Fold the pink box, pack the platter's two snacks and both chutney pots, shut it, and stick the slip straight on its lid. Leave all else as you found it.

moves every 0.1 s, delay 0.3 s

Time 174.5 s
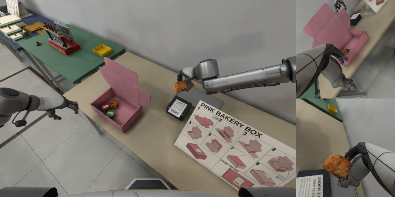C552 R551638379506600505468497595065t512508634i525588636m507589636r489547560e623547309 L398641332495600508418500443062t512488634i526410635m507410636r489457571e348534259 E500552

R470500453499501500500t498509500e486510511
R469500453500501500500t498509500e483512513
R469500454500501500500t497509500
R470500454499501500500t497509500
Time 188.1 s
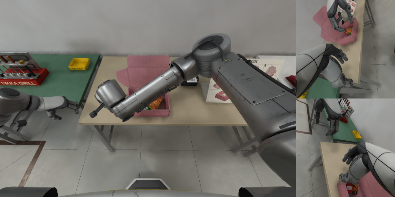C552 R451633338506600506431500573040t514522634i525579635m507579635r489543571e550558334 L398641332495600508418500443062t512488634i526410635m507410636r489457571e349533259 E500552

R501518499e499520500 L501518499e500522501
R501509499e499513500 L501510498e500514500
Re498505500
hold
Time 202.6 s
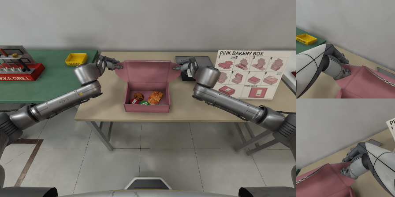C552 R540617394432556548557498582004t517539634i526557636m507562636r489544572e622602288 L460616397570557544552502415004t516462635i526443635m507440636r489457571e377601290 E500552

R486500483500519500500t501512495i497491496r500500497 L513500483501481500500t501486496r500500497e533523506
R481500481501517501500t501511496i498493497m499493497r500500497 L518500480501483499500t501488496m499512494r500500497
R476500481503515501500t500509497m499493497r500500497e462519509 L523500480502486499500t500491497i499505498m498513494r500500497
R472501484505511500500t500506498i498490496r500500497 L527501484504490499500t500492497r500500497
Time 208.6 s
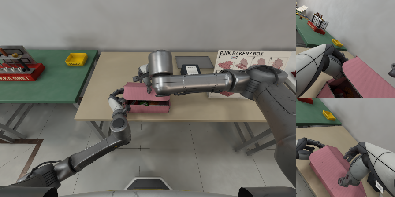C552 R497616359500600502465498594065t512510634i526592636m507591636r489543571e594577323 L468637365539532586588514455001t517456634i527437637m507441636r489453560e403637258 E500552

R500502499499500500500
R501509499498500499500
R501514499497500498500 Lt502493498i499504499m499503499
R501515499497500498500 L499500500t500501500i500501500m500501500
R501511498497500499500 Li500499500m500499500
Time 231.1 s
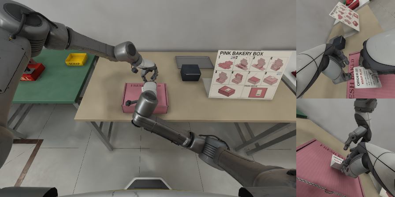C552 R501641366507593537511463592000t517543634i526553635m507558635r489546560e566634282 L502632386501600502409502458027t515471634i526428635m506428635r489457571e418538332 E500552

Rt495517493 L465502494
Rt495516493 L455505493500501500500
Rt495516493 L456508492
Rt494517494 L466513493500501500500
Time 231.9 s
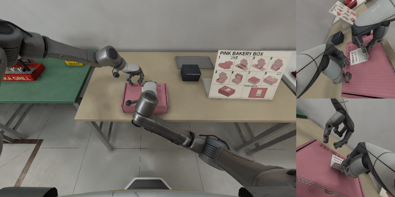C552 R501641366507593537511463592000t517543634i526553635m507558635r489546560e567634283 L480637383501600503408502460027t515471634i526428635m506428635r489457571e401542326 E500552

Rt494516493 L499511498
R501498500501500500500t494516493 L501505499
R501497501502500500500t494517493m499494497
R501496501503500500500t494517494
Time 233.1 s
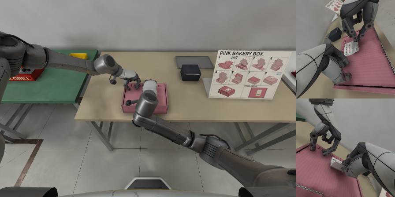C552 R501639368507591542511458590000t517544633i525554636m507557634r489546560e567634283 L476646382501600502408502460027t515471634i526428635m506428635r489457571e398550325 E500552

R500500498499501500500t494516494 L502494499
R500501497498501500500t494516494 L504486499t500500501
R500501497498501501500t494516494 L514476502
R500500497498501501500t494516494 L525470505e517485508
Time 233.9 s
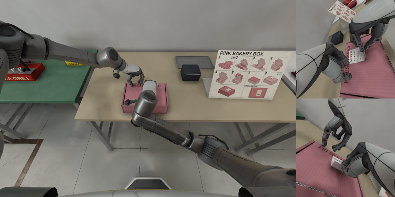C552 R501640367507592539513461591000t517543634i525554636m507557634r489546560e566634283 L484636384501600503408502460027t515471635i526428635m506428635r489457571e401544326 E500552

R500498499500500500500t494516494i500497499 L526494501
Rt494516494
Rt494516494
Rt494516494i499498499
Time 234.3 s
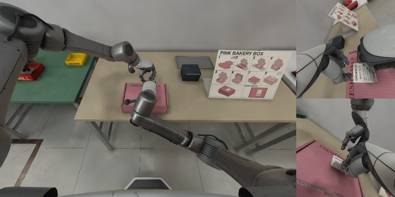C552 R501640366507593537513463592000t517543634i525554636m507557634r489546560e564634283 L500632385500600502408501460027t515471634i526428635m506428635r489457571e415539331 E500552

Rt494516494
Rt494516494 L501500499
Rt494516493i499497498 L501504498
Rt494516493 L500512495500501500500
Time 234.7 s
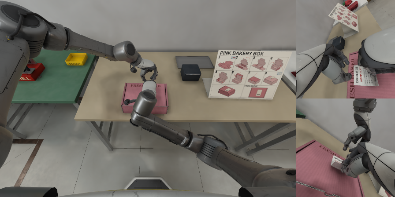C552 R501640366507593537513463592000t517544634i526554636m507557634r489546560e565634283 L501631386501600502408502460027t515471634i526428635m506428635r489457571e417539331 E500552

Rt494516493 L500519494
Rt494516494 L500521494
Rt494516494 L500519494
R501499498t494516494 L500516496
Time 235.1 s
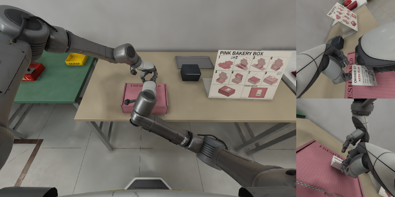C552 R500640366507593537513463592000t517544633i526554636m507557634r489546560e564634283 L501635385501600502408502461027t515471634i526428635m506428635r489457571e417541332 E500552

Rt494516494 L500514497
Rt494516494 L501511498
Rt494516494 L501508498
Rt494516494
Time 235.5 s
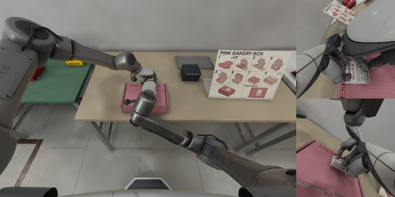C552 R501640366507593537513463592000t517544634i526554636m507557634r489546560e565634283 L501644383501600502408502461027t515471634i526428635m506428635r489457571e417547332 E500552

Rt494516494 Li500499500
Rt494516494 Lt500495500i500501500m500502500
Rt494516494 Lt501491498i499503499m500504499r500500497
Rt497508497i500499500m499497499 Lt501488497i499505499m500505498
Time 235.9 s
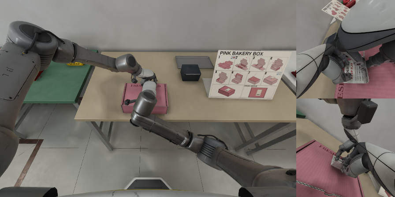C552 R501640366507593537513463592000t517544634i526554636m507557634r489546560e565634283 L501646383501600503408502461027t515471634i526428635m506428635r489457571e418550332 E500552

Rt500500499i500501500m500499500 Lt501490498m500503499r500500497
Rt500499500m500501500 Lt499506501i501497501m500496501r500500503
Rt500499500i500501500 Lt498510503i501495502
Ri500503501m500502500 L499502498i501494502
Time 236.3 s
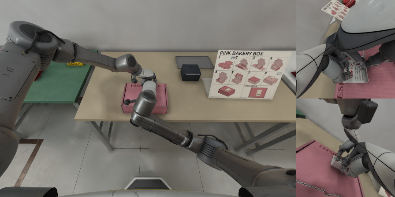C552 R501640366507593537513463592000t517543634i526555636m507557635r489546560e565634283 L501646383501600502408502461015t516463632i525431634m506432634r489457568e418550332 E500552

Rt500500499i501506502m500502500 Lt498509502i501495502m501497501
Rt499496500i500505500m500505500r500500501 Lt498509502i501495502m500499501
Rt498490500i500510500m500509500r500498505 Lt498510501
Rt498485500i500513500m500511501r500499506 Lt498509501i501495501
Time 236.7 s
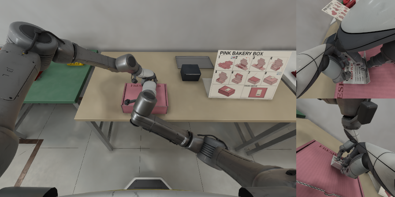C552 R501640366507593537513463592000t517541634i525554636m507558635r489546560e565634283 L501646383501600503408502461020t516466633i525429635m506428635r489457571e417550332 E500552

Rt498486500i500512499r500499506 Lt499508501
Rt498489500r500499506 Lt499506501
Ri500502499r500499505 Lm500500499
Li500496500
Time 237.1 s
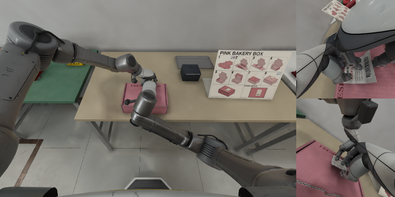C552 R501640366507593537513463592021t515531634i525566637m507568635r489545565e565634283 L501645383501600503408502461027t515471634i526428636m506427636r489457572e417550332 E500552

R500499499 L500499499
Rt500497501
Rt500499501 Li500501500m500500501
Rt500501501 Lt500501501i500503500
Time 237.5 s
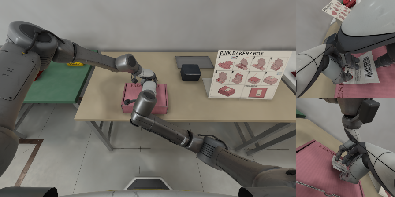C552 R501640366507593537514463592029t514525634i525570635m507571635r489544571e565634283 L501645383501600502408502461029t515472634i526426636m506427635r489457572e418550332 E500552

Rt501506500 Lt500500501
Rt501507500r500500501 Lt500499501i500502500
Lt500498500
L499503497t500498499
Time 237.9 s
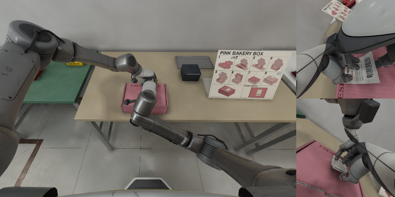C552 R500640366507593537513463592030t514524635i525570635m507571635r489544571e564634283 L501645383501600502408502461032t514475635i526426636m506427636r489457572e418549332 E500552

L498505496t501497499
R501500497t500501500 L499505496
R501501495 L500505496500500499500
R500501495 Lt500499500
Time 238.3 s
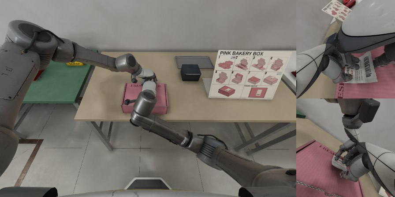C552 R501640366507593537513463592024t515530635i525570635m507571635r489544572e564634283 L501645383501600503408501461030t515473635i526427636m506427636r489457572e418549332 E500552

R499501495 Lt500498500
R500501494
R500501495
R500500497 Lt500499499i500501499
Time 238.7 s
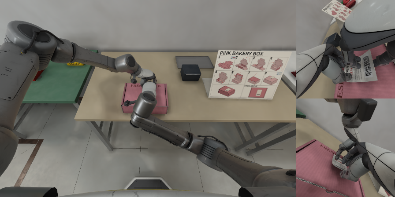C552 R500641365507593537513463592024t515531635i525570635m507571635r489544572e565635282 L501645383501600503408502461028t515472634i526427636m506427636r489457572e417549332 E500552

hold
hold
L501504497t500498500
R501497497500499500500
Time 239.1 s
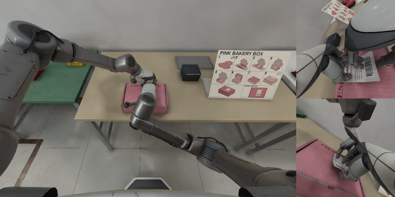C552 R500641363507593537513463592023t515531635i525570635m507571635r489544572e565636281 L501645383501600503408502461028t515472634i526428635m506427636r489457572e417549332 E500552

R501488483501495500500 Lm501500500
R502482468502491500500
R502491458505493500500e519507481 Lt500497501
R501507455508497500500e518510473
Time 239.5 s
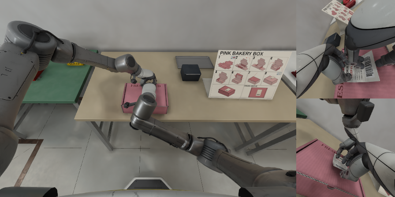C552 R500640362507593537512463592023t515531635i525570635m507571635r489544572e565636281 L501645383501600503408502461028t515472634i526428635m506427635r489457572e417550332 E500552

R500523461511499499500e518511468
R499534471513500499500e518509469 Li500499501
R500540484514500500500e517505476
R501540493514500500500e514502485 L501505496t500498499
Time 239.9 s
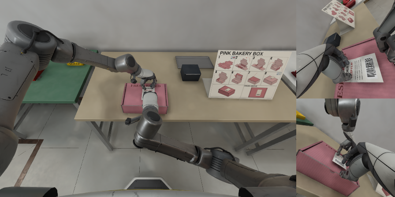C552 R500639345504589546504454589023t515531635i525570635m507571635r489544572e572639272 L500645383501600503408502461027t515471635i526428635m507428635r489457572e417549332 E500552

R501528502512500500500 L501505489m499500500
R501514507509500500500 L501505481
R500504505 L500504477
R500500501501499500500 L499504475t500502501
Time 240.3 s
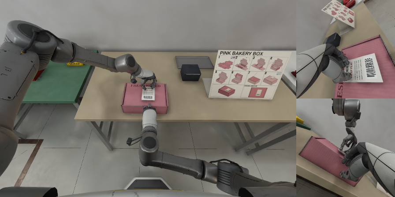C552 R500654340505577563504436577023t515531635i525570635m507571635r489544572e579642262 L500645383501600503408502461026t515470634i526427636m507428635r489457572e417549332 E500552

L500505474t499505501
L499504475t499505501i500500499
L499504476t499505501
L499504477t499505501
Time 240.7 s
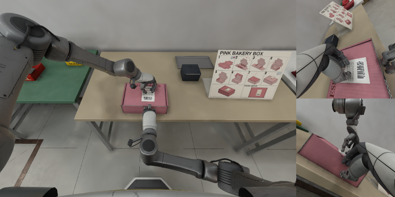C552 R500656342505573568504432573023t515531635i525570635m507570635r489544572e580641262 L500646374501600503408503461023t516467633i526427636m506428635r489457572e415545332 E500552

L499503477t499506501
L499502480t499508502i500499501m500499500
L498494498t499508502
L496486519t499508501
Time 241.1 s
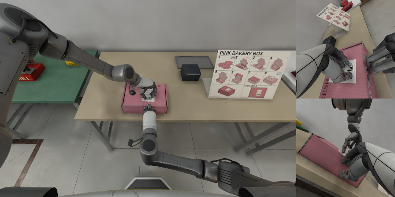C552 R500656342504573568504432573023t515531635i525570635m507570635r489544572e580641262 L500646365501600503408502461024t516468633i526428635m506428635r489457572e415540331 E500552

R500499500 L495487535t500501500
L495494541t501497499
L496499541t501496499
L497502537t501496499i500502500
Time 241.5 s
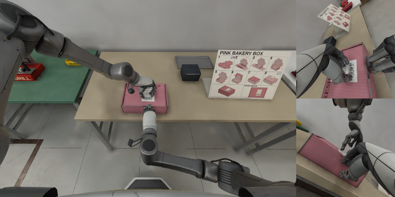C552 R500656342504573568504432573023t515531635i525570635m507570635r489544572e580641262 L499643366501600503408502461033t514476635i526426636m506427635r489457572e414538331 E500552

Rm499501500 L498508525i500501500m500501500
L500512510
L500508493
L500503479
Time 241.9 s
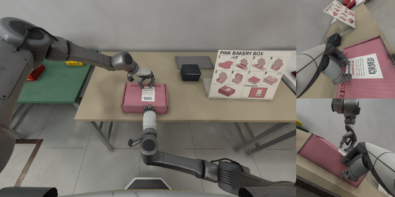C552 R500656342505573568504432573023t515531635i525570635m507570635r489544572e580641262 L497643385501600502408502461029t515472634i526427636m506427635r489457572e414547331 E500552

L500503473
L499503472t500501501
Rm501500500 L499503472
L500504472
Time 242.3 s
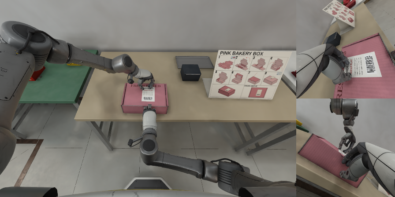C552 R500656342504573568504432573023t515531635i525570635m506570635r489544572e580641262 L497645383501600503408502461026t515471634i525428636m506428635r489457572e414549331 E500552

L500504472
L499504471t499504501
Rm500501501 L499504471
L499503473t499506501i500499499m500499500
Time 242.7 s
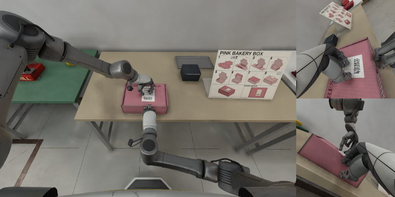C552 R500656342505573568504432573023t515531635i525570635m507570635r489544572e580641262 L497646371501600503408502461025t515469634i526428636m506428635r489457572e412544331 E500552

L499499481t499508501i500497499m500498500
R501499497t500499500i500501500m500502500 L500494491i500499500m500499500
R506496484t500498500i500503500m500504500 L500489498t499507500i500496500m500496500
R514492472t500499500i500501500m500501500 L500485500t500501500i500499501m500498500
